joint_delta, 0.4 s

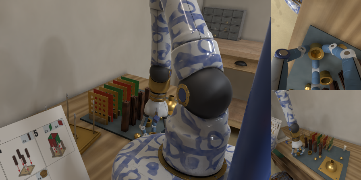R joints 37 37 -13 133 38 13 -80, 274 -241 34, 0 0 -100, 100 -6 0, 31, tips 0 -24 146, 21 12 147, -20 11 147. Torso joints 579. Base. Camera -53 478 542, 47 -80 -39, -85 -53 6

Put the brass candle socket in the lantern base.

R492492491502496507504484t500513494i484490492m517491492
